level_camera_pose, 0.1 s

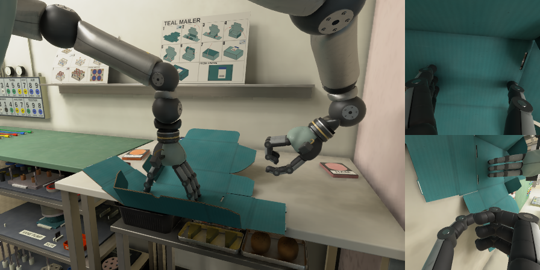R 188 228 623, -67 70 24, -66 -71 24, 0, tips 0 -1 144, 23 11 108, 0 13 109, -23 11 108. L -90 298 621, 1 100 0, -94 1 33, 126, tips 0 76 145, 23 -74 147, 0 -74 146, -23 -74 147. Base. Camera 315, 0 21 98, 100 0 0
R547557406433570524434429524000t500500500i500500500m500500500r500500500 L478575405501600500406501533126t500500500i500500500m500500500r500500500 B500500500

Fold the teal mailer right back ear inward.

R547565410433570524434429524000t500500501m500499499 L476577406500600500406500533117t500498501i500506502m500504502r500506502
